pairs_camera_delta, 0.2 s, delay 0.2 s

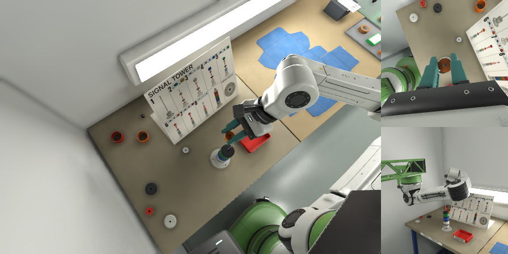R 118 25 571, -47 48 74, -41 -86 29, 26. Base. Camera 860, 2 -33 -94

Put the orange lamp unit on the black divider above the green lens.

position x=+21 y=+17 z=+2 rotation rx=-0.1 ry=+1.6 rz=+4.6 grip=-6 | base forward=+0 left=+0 turn_left=+0.0
